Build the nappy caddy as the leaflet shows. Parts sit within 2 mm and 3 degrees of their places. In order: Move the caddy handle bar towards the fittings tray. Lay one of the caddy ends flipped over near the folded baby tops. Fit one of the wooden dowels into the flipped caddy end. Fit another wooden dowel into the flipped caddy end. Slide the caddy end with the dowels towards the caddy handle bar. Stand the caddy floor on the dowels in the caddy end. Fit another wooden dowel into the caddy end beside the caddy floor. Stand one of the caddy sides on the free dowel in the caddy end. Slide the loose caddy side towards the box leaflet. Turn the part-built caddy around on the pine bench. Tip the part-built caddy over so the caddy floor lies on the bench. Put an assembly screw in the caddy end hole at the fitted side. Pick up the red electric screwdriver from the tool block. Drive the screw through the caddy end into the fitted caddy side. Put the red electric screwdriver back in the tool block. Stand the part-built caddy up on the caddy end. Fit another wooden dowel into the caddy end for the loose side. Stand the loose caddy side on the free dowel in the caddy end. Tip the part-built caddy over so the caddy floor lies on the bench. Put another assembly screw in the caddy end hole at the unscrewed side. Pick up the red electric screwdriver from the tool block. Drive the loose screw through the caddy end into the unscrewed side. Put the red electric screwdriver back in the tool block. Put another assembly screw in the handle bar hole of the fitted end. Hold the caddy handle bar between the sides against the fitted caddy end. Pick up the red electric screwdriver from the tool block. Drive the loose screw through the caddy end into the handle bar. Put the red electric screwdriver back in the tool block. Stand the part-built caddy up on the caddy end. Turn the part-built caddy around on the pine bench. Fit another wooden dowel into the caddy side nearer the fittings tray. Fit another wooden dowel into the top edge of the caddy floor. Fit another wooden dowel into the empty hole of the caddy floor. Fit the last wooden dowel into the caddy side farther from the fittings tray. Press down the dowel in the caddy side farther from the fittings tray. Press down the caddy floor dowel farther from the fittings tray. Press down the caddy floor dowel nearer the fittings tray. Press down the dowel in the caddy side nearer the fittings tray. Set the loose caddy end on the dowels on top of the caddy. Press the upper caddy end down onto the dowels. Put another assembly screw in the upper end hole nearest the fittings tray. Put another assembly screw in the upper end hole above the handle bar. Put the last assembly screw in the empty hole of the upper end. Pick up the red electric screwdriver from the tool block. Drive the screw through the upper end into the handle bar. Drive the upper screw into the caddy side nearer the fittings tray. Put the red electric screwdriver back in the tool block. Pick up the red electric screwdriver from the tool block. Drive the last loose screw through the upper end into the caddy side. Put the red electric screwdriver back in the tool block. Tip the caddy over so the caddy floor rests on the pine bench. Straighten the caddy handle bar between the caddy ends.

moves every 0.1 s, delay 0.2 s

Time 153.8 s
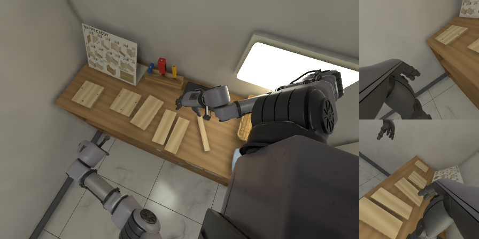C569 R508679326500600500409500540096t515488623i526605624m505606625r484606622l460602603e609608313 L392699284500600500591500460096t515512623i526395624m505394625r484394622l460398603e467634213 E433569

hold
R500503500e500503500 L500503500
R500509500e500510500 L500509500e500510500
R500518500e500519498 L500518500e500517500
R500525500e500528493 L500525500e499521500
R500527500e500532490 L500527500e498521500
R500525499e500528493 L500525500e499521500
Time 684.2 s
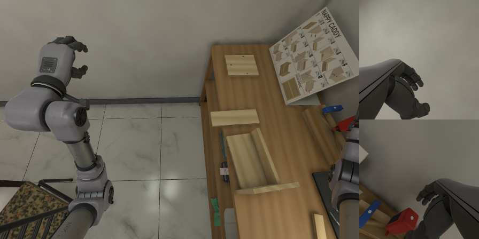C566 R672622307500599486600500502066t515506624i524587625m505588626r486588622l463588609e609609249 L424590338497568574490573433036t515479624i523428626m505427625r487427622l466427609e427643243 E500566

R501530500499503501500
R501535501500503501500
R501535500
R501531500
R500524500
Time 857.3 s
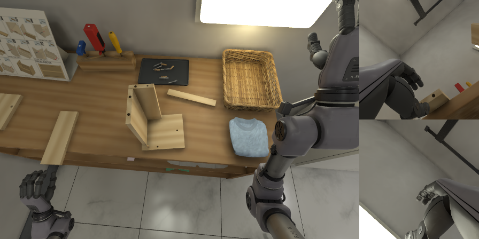C566 R569550322507501600486401502068t514505624i524588626m505588625r485588621l463589609e564645236 L366664263505500600500600500039t515480624i523427625m505426625r487425622l466425609e391632170 E500566

L500500526
L500500537
L501500538
L501500531
L501501522
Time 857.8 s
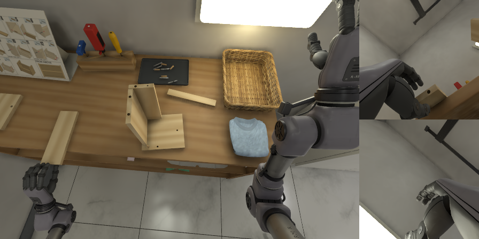C566 R569550322507501600486401502068t514505624i524588626m505588625r486588621l463589609e564645236 L366664273505500600500600500040t515480625i523426625m505426625r487425622l466425609e393636178 E500566

L500501512
hold
hold
hold
hold
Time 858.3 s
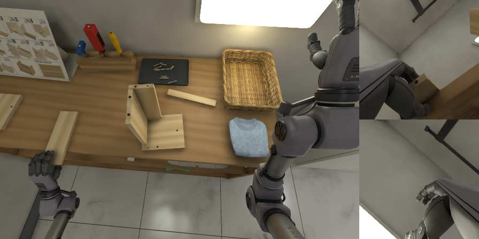C566 R569550322507501600486401502068t514505624i524588626m505588625r486588621l463589609e564645236 L367665282505500600500600500040t515480625i523426625m505426625r487425622l466425609e394639183 E500566

Lt500498500i500502500m500502500r500502500l500501500
Lt500494500i500505500m500505500r500505500l501504500
hold
Lt500495500i500505500m500505500r500505500l501505500
Lt500495500i500505500m500505500r500505500l501505500
Lt500495500i500505500m500505500r500505500l501505500
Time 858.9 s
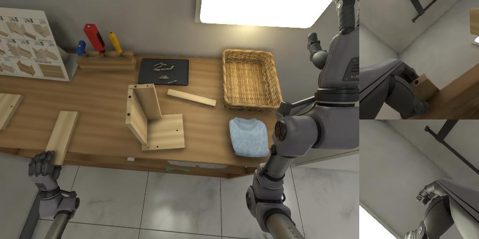C566 R569550322507501600486401502068t514505624i524588626m505588625r486588621l463589609e564645236 L366665281505500600500600500029t515475625i522431625m505431625r487430622l467429609e394638183 E500566

Lt500495500i500505500m500505500r500505500l501505500
Lt500495500i500505500m500505500r500505500l501505500
Lt500495500i500505500m500505500r500505500l501505500
Lt500495500i500505500m500505500r500505500l501505500
Lt500495500i500501500m500501500r500505500l501505500
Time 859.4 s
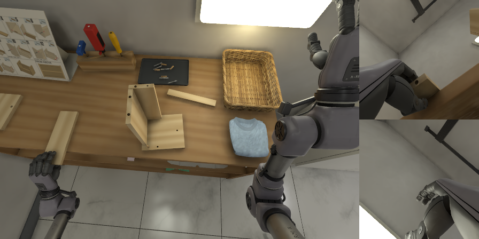C566 R569550322507501600486401502068t514505624i524588626m505588625r486588621l463589609e564645236 L366665281505500600500600500015t515468625i522438626m505438625r488438622l469437609e394638183 E500566

Lt501491497i500505498m500502499r500502499l501506500
Lt503473488i499514494m500507496r500505498
Lt506459476i498523489m500513494r501508497
Lt507456472i498525488m500514493r501507497l500504499
Li498525488r501507497l500504499
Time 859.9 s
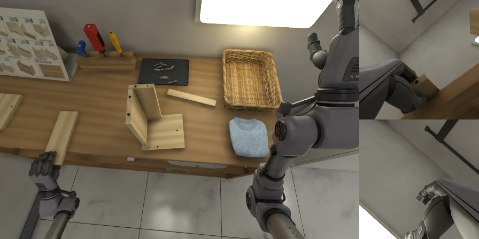C566 R569550322507501600486401502068t514505624i524588626m505588625r486588621l463589609e564645236 L366665282505500600500600500009t515464624i522440625m505440625r488440622l470443610e394638183 E500566

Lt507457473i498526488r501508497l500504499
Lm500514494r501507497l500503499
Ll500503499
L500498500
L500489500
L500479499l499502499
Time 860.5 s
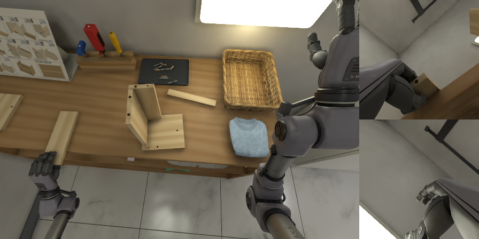C566 R569550322507501600486401502068t514505624i524588626m505588625r486588621l463589609e564645236 L366664282505500600500600500009t515463624i522440625m505440625r488440621l470444609e394638183 E500566

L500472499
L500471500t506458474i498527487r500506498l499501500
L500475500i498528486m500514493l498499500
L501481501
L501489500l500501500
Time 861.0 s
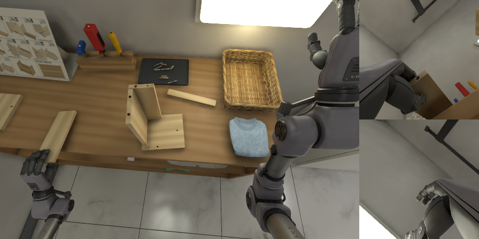C566 R569550322507501600486401502068t514505624i524588626m505588625r486588621l463589609e564645236 L367653282505501600500600499009t515463623i522439626m505440625r488441621l470446609e385629175 E500566

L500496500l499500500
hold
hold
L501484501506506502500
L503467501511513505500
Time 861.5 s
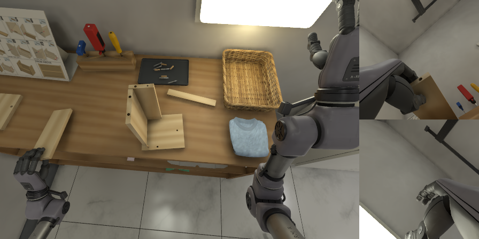C566 R569550322507501600486401502068t514505624i524588626m505588625r486588621l463589609e564645236 L367650281505501600500600499009t515463623i522439626m505440625r488440621l470445608e382626174 E500566

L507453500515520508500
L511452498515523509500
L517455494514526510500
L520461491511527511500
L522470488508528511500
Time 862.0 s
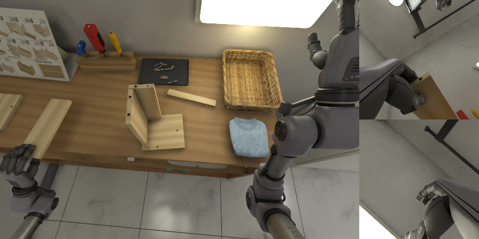C566 R569550322507501600486401502068t514505624i524588626m505588625r486588621l463589609e564645236 L372631280534484593492598520009t515463623i522439626m505440625r488440622l470445608e372618181 E500566

L523476486505528512500
L524484483503528513500t508459475
L524490481501528513500
L524498479498527514500
L524503478496527516500
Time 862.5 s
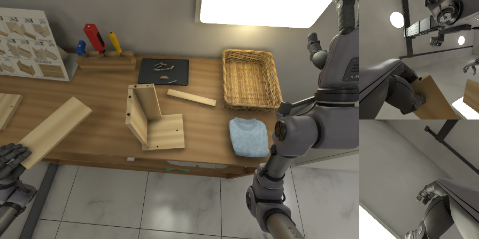C566 R569550322507501600486401502068t514505624i524588626m505588625r486588621l463589609e564645236 L385618272577489563485593535009t515463623i522439626m505440625r488440622l470445608e364608188 E500566

L523510476494526517500
L521515474493524517500
L520522472492523519500
L519527469492522520500
L517533467491521522500
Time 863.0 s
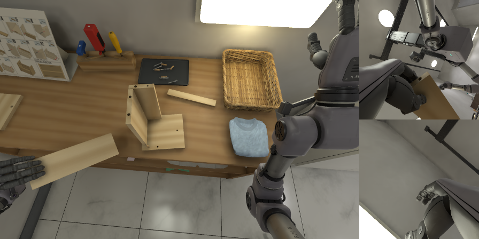C566 R569550322507501600486401502068t514505624i524588626m505588625r485588621l463589609e564645236 L397623258596518523474590535009t515463623i522439626m505440625r488441622l470445608e360601191 E500566

L515537465491519522500
L513542463493518523500
L511546461494517524500
L508548461496515524500
L506549460497514523500
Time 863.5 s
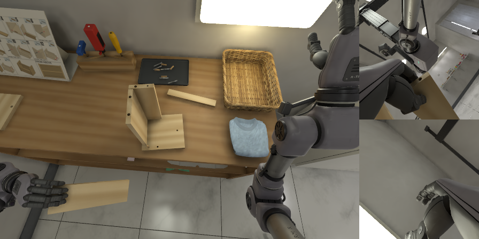C566 R569550322507501600486401502068t514505624i524588626m505588625r485588621l463589609e564645236 L404643239582555486453580536009t515463623i522439626m505440625r488441622l470445608e359599190 E500566

L503549460500513522500
L502550461502513522500
L499551461505513522500
L498551462507513521500
L496551462509514520500
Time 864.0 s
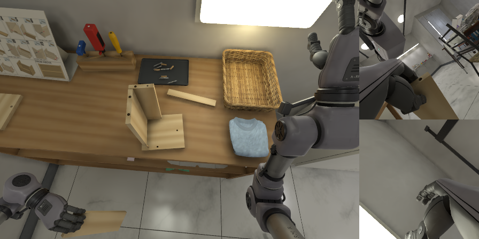C566 R569550322507501600486401502068t514505624i524588626m505588625r485588621l463589609e564645236 L404670218548582469434557549009t515463623i522439626m505440625r488441621l470445608e361600184 E500566

L495550464511514519500t507460476i498529486
L495545470512513517500
L495539475513513514500
L496530482511511510500
L497519488508508507500
